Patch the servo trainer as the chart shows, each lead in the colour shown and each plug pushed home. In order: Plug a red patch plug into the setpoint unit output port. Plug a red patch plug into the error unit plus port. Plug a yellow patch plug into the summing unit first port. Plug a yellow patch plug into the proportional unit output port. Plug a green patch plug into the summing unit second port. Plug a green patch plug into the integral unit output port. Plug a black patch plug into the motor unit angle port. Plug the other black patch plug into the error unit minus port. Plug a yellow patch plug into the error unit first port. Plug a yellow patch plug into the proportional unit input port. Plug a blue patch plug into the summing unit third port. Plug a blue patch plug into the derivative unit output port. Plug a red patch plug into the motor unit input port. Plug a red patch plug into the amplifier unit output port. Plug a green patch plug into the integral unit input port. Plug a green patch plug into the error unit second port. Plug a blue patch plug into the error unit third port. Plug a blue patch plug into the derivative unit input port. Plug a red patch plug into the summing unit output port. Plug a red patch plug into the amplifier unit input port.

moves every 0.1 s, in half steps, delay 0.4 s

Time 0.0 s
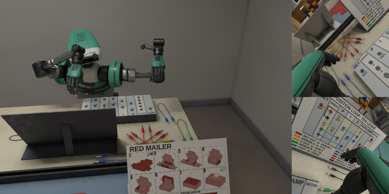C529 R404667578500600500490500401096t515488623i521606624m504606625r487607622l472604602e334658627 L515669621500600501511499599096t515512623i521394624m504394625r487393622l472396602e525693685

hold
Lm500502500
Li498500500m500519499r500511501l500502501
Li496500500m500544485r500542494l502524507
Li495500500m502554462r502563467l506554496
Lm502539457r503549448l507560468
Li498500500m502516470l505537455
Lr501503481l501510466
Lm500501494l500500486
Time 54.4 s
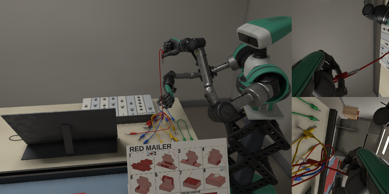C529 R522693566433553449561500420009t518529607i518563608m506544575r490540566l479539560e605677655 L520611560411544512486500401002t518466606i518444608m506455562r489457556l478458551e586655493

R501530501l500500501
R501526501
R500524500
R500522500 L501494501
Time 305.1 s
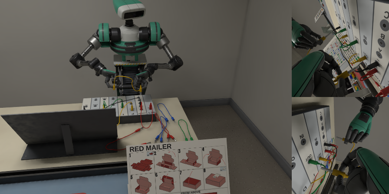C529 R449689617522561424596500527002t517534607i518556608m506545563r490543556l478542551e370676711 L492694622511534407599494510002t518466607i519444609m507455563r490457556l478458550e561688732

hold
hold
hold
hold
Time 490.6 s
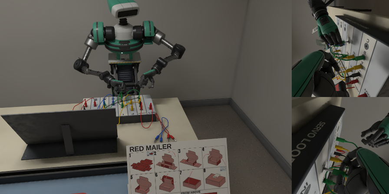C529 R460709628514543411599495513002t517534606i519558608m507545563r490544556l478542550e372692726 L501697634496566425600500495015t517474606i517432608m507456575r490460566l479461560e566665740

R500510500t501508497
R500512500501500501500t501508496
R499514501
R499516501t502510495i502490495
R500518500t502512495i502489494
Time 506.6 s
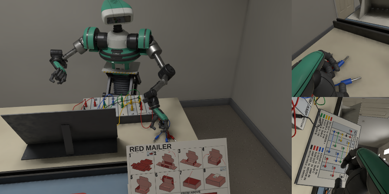C529 R365666590462559429588500453014t517527606i517568608m507544574r490540566l478539560e335674702 L518723548479591464411497545017t517477607i517432608m507456575r490460566l479461560e537677657

L493502510493500504500
L495500506493500504500r500500499
L496500504494500503500
L499500501496500502500
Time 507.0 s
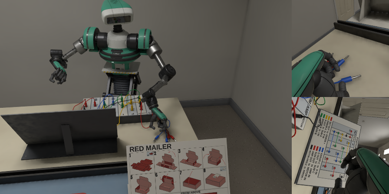C529 R365666590462559429588500453014t517527606i517568608m507544574r490540566l478539560e335674702 L517723550480589460411500545015t517474606i517433608m507456574r490460567l479461560e539678659

hold
hold
hold
L501508496500502503500
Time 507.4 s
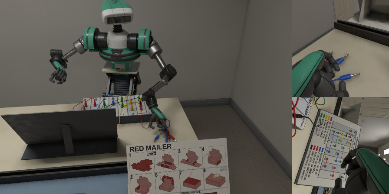C529 R365666590462559429588500453014t517527606i517568608m507544574r490540566l478539560e335674702 L516724551478587456411500545014t517474607i517432607m507456574r490460566l479461560e540680661

L504518490503504506500
L507530484504506507500
L507534481503506508500
L502530486503504506500
L501522493502502504500
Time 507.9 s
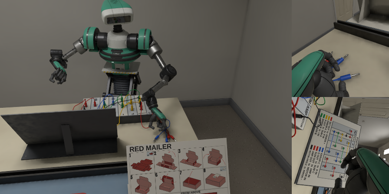C529 R365666590462559428588500453014t517527606i517568608m507544574r490540566l478539560e335674702 L516724551477587456411500545014t517474607i517432607m507456574r490460566l479461560e540680661

L500520500
L500520503
L499514501
L500508500
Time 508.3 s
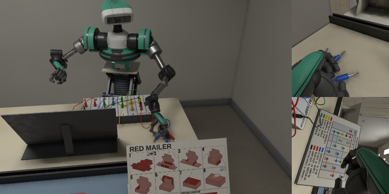C529 R365666589462559429588500453014t517527606i517568608m507544574r490540566l478539560e335674702 L517731547471587459413494549014t517474607i517432607m507456574r490460566l479461560e538680660

L500504500
hold
hold
Li499500501
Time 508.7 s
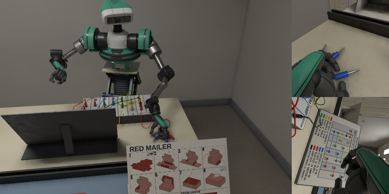C529 R365666590462559429588500453014t517527606i517568608m507544574r490540566l478539560e335674702 L517735547470586459413493549014t517474607i517432607m507456574r490460566l479461560e536681660

Rt499497500i499502500 L500504500t500495500i500504501
hold
Ri500502500 L500506500i500504501
Rt500499500 Li500504501
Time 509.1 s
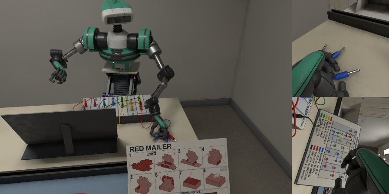C529 R365666590462559428588500453014t517527606i517568608m507544574r490540566l478539560e335674702 L517735547470586459413493549014t517474607i518433607m507456574r490460566l479461560e536681660

L499506501t500499500i500504501
Lt500498500i500504501
Lt500497500i500504501
Lt500497500i500504501
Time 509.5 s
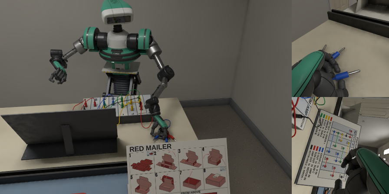C529 R365666590462559428588500453018t517524606i517570608m507544574r490540566l478539560e335674702 L517735547470586459413493549008t517469607i518436607m507456574r490460566l479461560e536681660

Lt501495497i501506497m499500499r500500499l500499499
Lt502487493i503512493m500500497r500500497l501500498
L499502501t503482489i504516489m500500497l501500497
L499494501i502516491m500500497r500500497l501499497
